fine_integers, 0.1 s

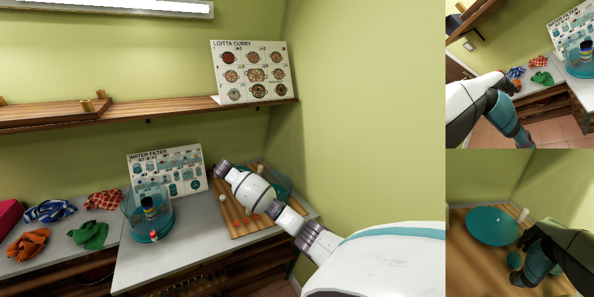R 658 -521 63, 1 -7 -100, 8 -99 7, 61, tips 21 17 153, 34 98 155, 9 99 155. L 550 372 286, 0 0 -100, -100 0 0, 119, tips 21 13 152, 30 -130 154, 6 -130 154. Base. Head -33 31. Camera 118 -49 761, 72 -47 -52, -55 -84 0
65823,-52077,6330,30681,1262,92,6053,2114,1739,15340,3399,9807,15459,935,9857,15482,55000,37172,28638,22217,-22195,-4,11900,2136,1349,15195,2991,-12958,15361,574,-13009,15448,0,0,0,-5780,5419

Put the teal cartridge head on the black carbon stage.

65940,-52632,5830,30673,1271,95,6086,2130,1668,15340,3397,9825,15461,919,9929,15475,55006,37168,28628,22217,-22195,-7,11900,2134,1348,15194,2991,-12956,15361,574,-13007,15449,-7,-9,0,-5776,5420
